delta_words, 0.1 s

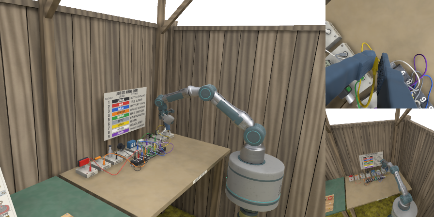R 73 615 1891, 29 93 21, 2 22 -98, 10. Base. Camera 1619, 1 23 97, 100 -5 0

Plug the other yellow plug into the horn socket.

R left 42 up 8 near 25 tipnear 1 cw 5 tipleft 8 close 5 B500500500
